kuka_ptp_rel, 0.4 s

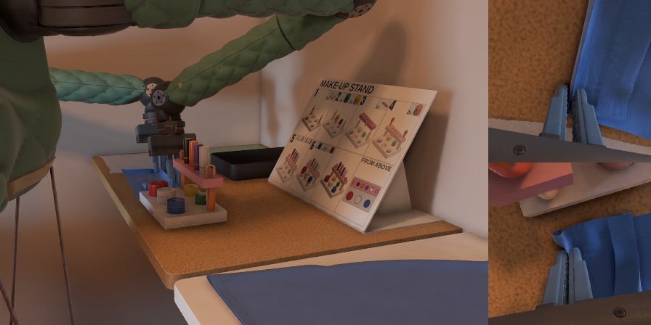R joints 98 44 -126 123 -92 72 43, 553 -201 17, -21 -13 -97, -55 84 0, 2. L joints 73 20 -90 92 88 -81 -76, 712 -100 16, -22 -14 -97, -54 84 0, 8. Torso joints 682. Base. Camera -648 -635 354, 95 21 -22, 22 -98 0

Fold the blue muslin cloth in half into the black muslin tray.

R: PTP_REL {A1 1.25, A2 0.31, A3 0.97, A4 0.92, A5 1.37, A6 1.25, A7 0.17}
R: GRIP(0.0)
L: PTP_REL {A1 0.87, A2 0.52, A3 0.81, A4 1.17, A5 0.80, A6 -1.11, A7 0.61}
L: GRIP(2.1)
